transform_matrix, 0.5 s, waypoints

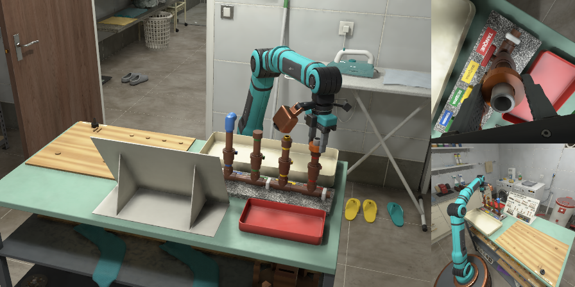R 440 664 1080, 0 0 -100, 32 95 -1, 49. Base. Camera 1665 1472 1811, -61 -65 -46, -73 68 2
matrix: -0.948 0.317 -0.002 0.440 0.317 0.948 -0.005 0.664 0.000 -0.005 -1.000 1.080; gripper: 0.049
base: 0.000 0.000 0.000

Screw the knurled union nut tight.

matrix: 0.021 1.000 0.002 0.440 1.000 -0.021 -0.003 0.665 -0.002 0.002 -1.000 1.079; gripper: 0.039
